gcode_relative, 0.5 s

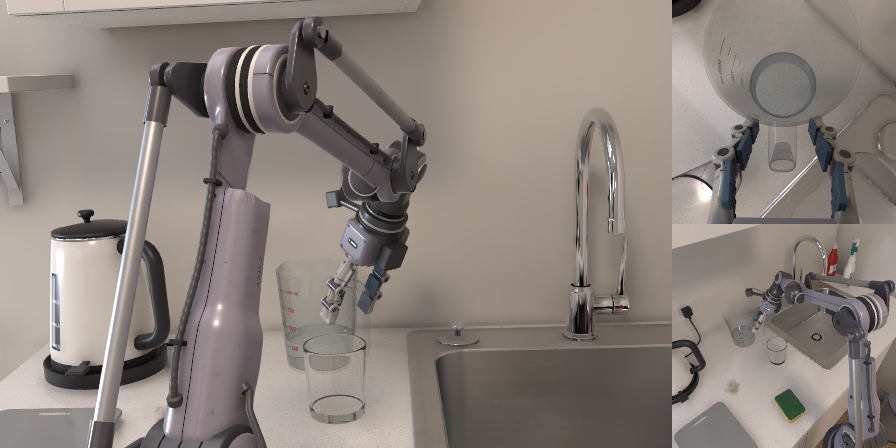R 547 -87 99, 34 34 -88, 70 -72 0, 58. Camera -575 -153 430, 98 7 -19, 6 -100 -5

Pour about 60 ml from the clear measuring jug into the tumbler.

G91 G1 X-0.6 Y0.0 Z-0.1 A0.1 B0.1 C-0.3 S14.2
